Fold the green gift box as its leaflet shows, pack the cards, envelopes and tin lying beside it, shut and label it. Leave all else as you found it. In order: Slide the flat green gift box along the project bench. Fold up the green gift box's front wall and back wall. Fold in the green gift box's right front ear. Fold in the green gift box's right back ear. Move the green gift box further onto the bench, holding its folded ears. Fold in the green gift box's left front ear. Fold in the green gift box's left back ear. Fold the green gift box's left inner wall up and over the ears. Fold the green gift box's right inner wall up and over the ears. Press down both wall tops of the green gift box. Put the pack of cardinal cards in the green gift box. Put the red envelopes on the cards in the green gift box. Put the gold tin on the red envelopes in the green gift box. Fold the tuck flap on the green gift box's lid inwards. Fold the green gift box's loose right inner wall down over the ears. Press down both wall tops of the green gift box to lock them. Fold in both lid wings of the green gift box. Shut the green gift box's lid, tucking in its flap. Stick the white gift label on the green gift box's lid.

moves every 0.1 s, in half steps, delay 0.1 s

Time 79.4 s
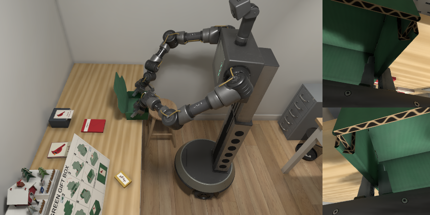C545 R461782565443582498504500400009e529685608 L463782510443582498504500400009e530718449

R449492522500510500500 L431494521498512499500e470458543
R443496525500512500500 L424498523498512499500e470454556
R449500522499512502500 L429498523500510500500e477460560
R460502518499510502500 L442498518499508502500
R472502513 L461500511499506502500
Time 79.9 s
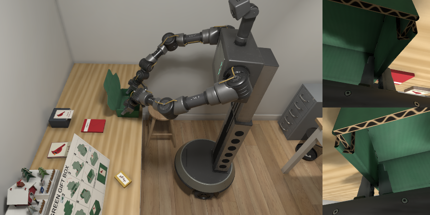C545 R448782570443582503495500400009e528688600 L445781515443582503495500400009e523708462

R486504507500504500500 L479506506
R495510503 L492512501500502500500
R500514500 L498516499
R500518500 L498524499
R498520499501500498510 L498528499500502497510
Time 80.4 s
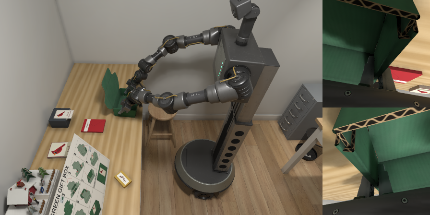C545 R446783571442582504494500400009e528690598 L443782516443582503494500400010e524706467

R498522499501500498503 L498526499500502497503
hold
R496514505 L497518495
R499504507500502500500 L498504493502500501497
R503506508 L502506494
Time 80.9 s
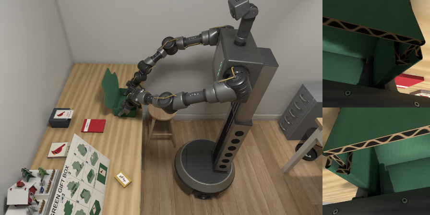C545 R446786571443582503494500400013e529692597 L442786516443582504493500400013e524708468

R502514507 L502514494
R500520506 L501520496498500499497
R500524506 L500526497
R500526506 L500526497
R500530506 L498530496
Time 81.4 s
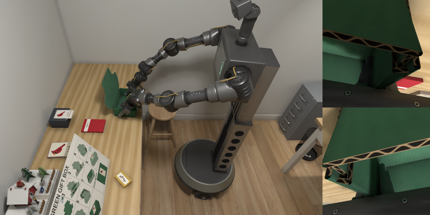C545 R446787571443582503493499400013e529694595 L443787516444583504493501400014e525707472

R499534504 L498534496
R499536504 L498536496
hold
hold
hold
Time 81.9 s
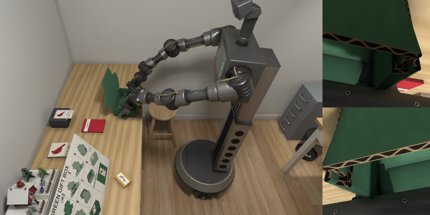C545 R447788571444583503493499400013e529695593 L443788516446584504493501400014e525706474

R498534506503500503513 L495534496499500507512
R497534503 L497534497
Re505514491 L496534499
R496532502
R496530502502500507505 L496532499498500506504
